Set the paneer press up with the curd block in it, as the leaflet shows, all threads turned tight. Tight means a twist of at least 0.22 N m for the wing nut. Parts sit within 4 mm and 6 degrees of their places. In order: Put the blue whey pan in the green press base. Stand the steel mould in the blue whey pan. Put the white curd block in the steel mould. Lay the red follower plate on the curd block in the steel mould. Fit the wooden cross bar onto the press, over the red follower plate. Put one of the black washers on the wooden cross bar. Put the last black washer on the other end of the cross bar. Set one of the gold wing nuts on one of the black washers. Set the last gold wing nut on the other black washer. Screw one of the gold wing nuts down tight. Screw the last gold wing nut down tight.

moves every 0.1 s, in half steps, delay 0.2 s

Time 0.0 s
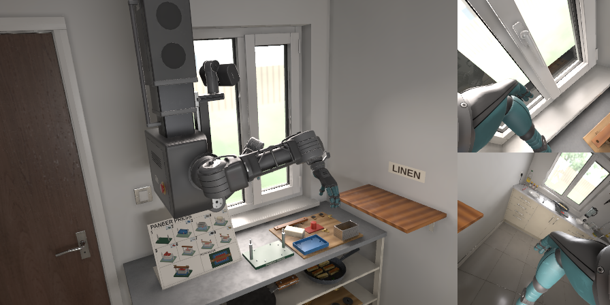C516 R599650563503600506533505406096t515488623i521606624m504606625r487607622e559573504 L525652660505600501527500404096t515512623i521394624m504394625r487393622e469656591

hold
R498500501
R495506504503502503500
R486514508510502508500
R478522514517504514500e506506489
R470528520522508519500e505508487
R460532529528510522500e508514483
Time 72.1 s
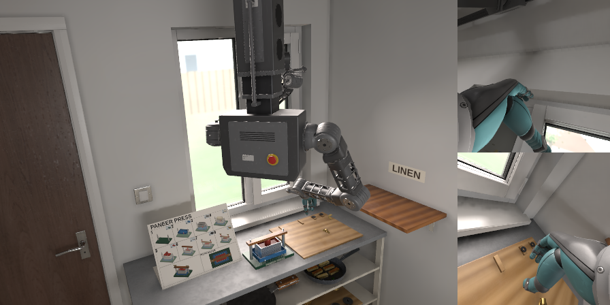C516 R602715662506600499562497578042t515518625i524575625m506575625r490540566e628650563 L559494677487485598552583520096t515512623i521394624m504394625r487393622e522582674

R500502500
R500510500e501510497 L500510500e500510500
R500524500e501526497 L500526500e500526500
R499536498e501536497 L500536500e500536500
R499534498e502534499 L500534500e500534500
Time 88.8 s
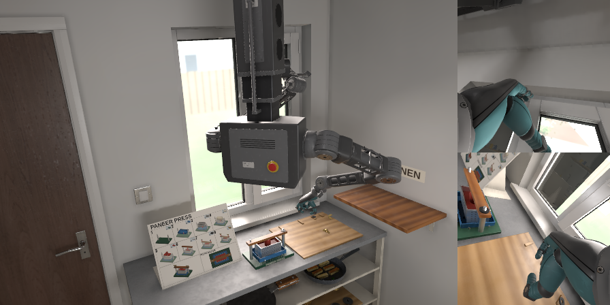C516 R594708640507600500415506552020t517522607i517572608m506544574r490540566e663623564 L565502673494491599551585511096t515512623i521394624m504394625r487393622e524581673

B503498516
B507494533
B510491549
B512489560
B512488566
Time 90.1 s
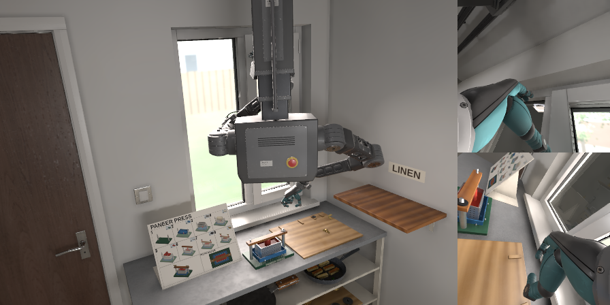C516 R577708663507600503402506519020t517522607i517572608m506544574r490540566e669623617 L539501684459491591544585528096t515512623i521394624m504394625r487393622e500581670

hold
hold
R515508509500492500500t500498500i500502500
R531516521498484501500
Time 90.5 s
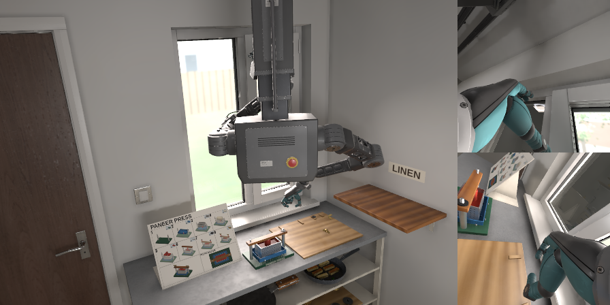C516 R577708662507600503402506520020t517522607i517572608m506544574r490540566e669623616 L539502683460491591544585528096t515512623i521394624m504394625r487393622e500581670

R549524535496478502500
R561530542497472503500
R570534547497466503500
R572536551497464503500
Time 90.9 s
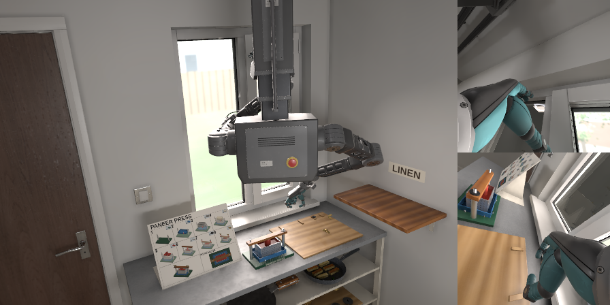C516 R585713668506600502400506507023t517521607i517574608m506544574r490540566e669621618 L539502683460491591544585528096t515512623i521394624m504394625r487393622e500581670

R570536552498464505500
R571536549499464503500
R570534547499464503500
R564532543499468503500
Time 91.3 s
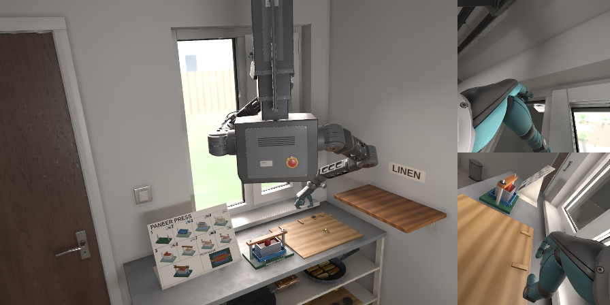C516 R600720678502600501402502481023t517521607i517574608m506544574r490540566e664625621 L539502683459491591544585528096t515512623i521394624m504394625r487393622e500581670

R551526534498476501500
R538518525498482501500
R518508516500490500500
hold
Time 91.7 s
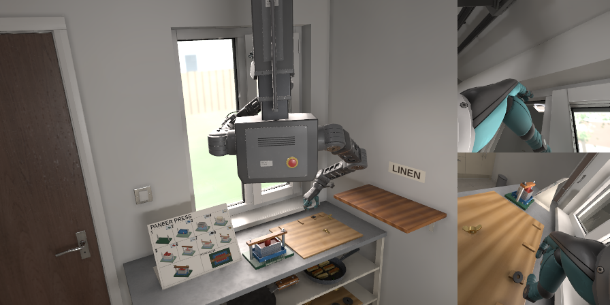C516 R611726686500600500408500462023t517521607i517574608m506544574r490540566e655629628 L539502683459491591544585528096t515512623i521394624m504394625r487393622e500581670

R502502499
hold
hold
hold
R501520493
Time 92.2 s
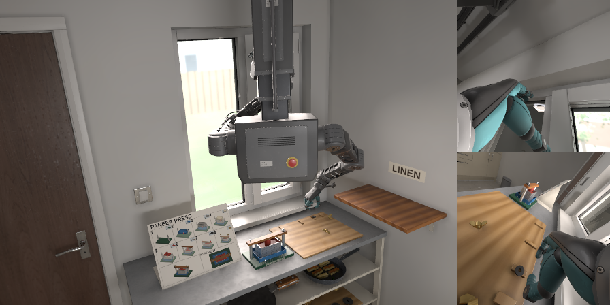C516 R614727688500600500409500458023t517521607i517574608m506544574r490540566e652630630 L539502683460491591544585528096t515512623i521394624m504394625r487393622e500581670

R501540488
R500546485
R501542488
R504532494
